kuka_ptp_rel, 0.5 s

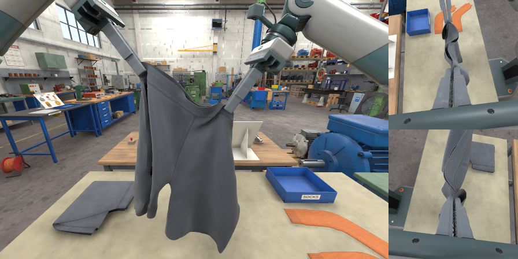R joints 121 35 -74 83 131 -94 -24, 553 -95 529, 0 54 -84, 100 -1 0, 3. L joints 125 30 -67 65 130 -109 -28, 555 134 622, -1 -57 -82, -100 1 0, 4. Torso joints 638. Base. Head 0 19. Camera 150 0 606, 94 0 -33, 0 -100 0

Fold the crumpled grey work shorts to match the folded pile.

R: PTP_REL {A1 -5.21, A2 -0.32, A3 0.89, A4 4.62, A5 -1.21, A6 10.71, A7 1.26}
R: GRIP(0.0)
L: PTP_REL {A1 2.45, A2 -3.64, A3 1.43, A4 -12.23, A5 2.17, A6 -0.40, A7 -3.33}
L: GRIP(6.6)
